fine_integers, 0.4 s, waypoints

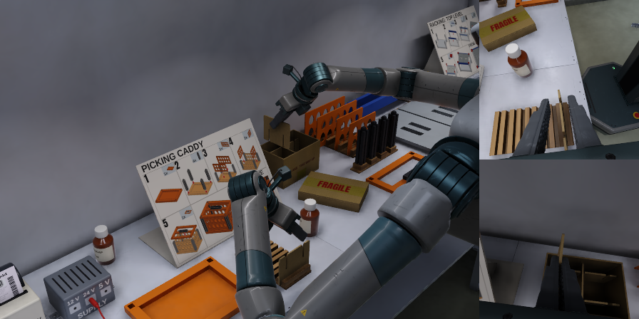R 766 -111 213, 63 -3 -78, -7 -100 -2, 3. L 412 241 149, -6 -63 -78, -100 8 1, 30. Base. Camera -241 1135 985, 60 -63 -49, -74 -67 -3
76629,-11130,21315,29499,-1125,10476,301,41244,24054,14883,17428,-18886,6061,2977,0,0,0

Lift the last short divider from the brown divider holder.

76767,-11225,14931,29286,-1006,10595,0,41215,24039,8994,17471,-18925,5998,2977,-2,3,2
